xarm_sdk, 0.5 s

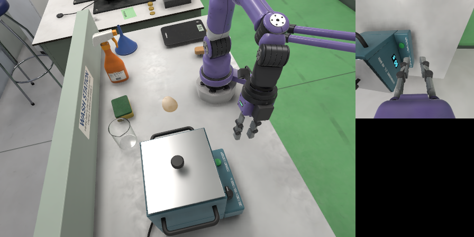R 239 203 986, 21 -4 -98, -67 72 -17, 23. Camera 543 278 1454, -44 -42 -79, -56 82 -12
arm.set_servo_cartesian([239.1, 203.1, 986.0, -170.0, 7.2, -135.5])
arm.set_gripper_position(243)

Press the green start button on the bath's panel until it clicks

arm.set_servo_cartesian([210.3, 219.4, 1008.9, -172.0, 9.5, -132.6])
arm.set_gripper_position(847)
